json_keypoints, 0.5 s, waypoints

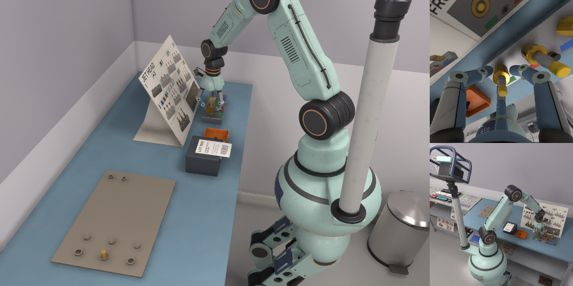R 351 -329 66, 1 -6 -100, -92 -40 2, 36, tips 0 -26 146, 22 12 147, -23 13 147. Base. Camera 209 908 807, 7 -80 -60, -99 -13 6
{"arm": {"points": [350.3, -321.5, 185.8, 376.7, -317.7, 65.5, 325.6, -339.8, 66.5], "thumb": [0.0, -25.6, 146.5], "index": [22.2, 12.3, 147.0], "middle": [-23.1, 12.9, 146.9]}, "base": [0.0, 0.0, 0.000]}

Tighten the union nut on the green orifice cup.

{"arm": {"points": [350.5, -321.7, 186.0, 352.1, -300.0, 64.5, 350.5, -357.4, 67.9], "thumb": [0.0, -25.8, 146.4], "index": [23.5, 13.3, 147.0], "middle": [-22.7, 12.9, 146.8]}}
